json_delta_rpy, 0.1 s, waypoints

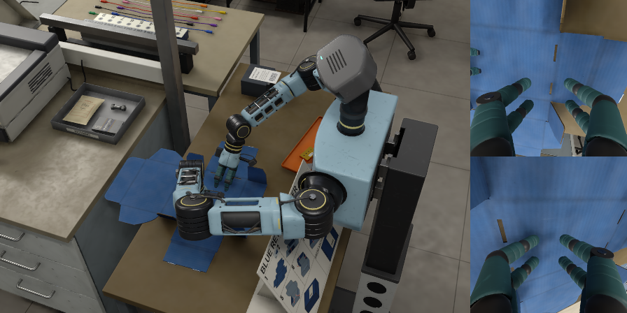R 475 -115 28, 13 39 -91, -13 92 37, 28, tips 19 -21 130, 19 23 131, -19 23 131, -19 -23 131. L 481 67 82, 5 -10 -99, -16 98 -11, 45, tips 19 29 131, 19 -32 131, -19 -31 131, -19 34 132. Base. Camera -106 1018 1491, 29 -62 -72, -92 -39 -4

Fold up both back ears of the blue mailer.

{"right": {"position": {"x": -1.6, "y": 2.5, "z": -3.9}, "rotation": {"roll": 0.3, "pitch": -0.2, "yaw": -0.6}, "grip": 0.28, "thumb": {"thumb_x": 0.0, "thumb_y": -5.0, "thumb_z": 2.0}, "index": {"index_x": 0.0, "index_y": 0.4, "index_z": -0.1}, "middle": {"middle_x": 0.0, "middle_y": 0.4, "middle_z": 0.3}, "ring": {"ring_x": 0.0, "ring_y": -1.2, "ring_z": 0.5}}, "left": {"position": {"x": 23.8, "y": 20.9, "z": 30.0}, "rotation": {"roll": -11.2, "pitch": -3.8, "yaw": 7.9}, "grip": 0.31, "thumb": {"thumb_x": 0.0, "thumb_y": -6.0, "thumb_z": 0.0}, "index": {"index_x": 0.0, "index_y": 5.1, "index_z": -0.1}, "middle": {"middle_x": 0.0, "middle_y": 5.4, "middle_z": -0.1}, "ring": {"ring_x": 0.0, "ring_y": -11.0, "ring_z": 0.0}}, "base": {"forward": 0.0, "left": -0.1, "turn_left": 0.0}}
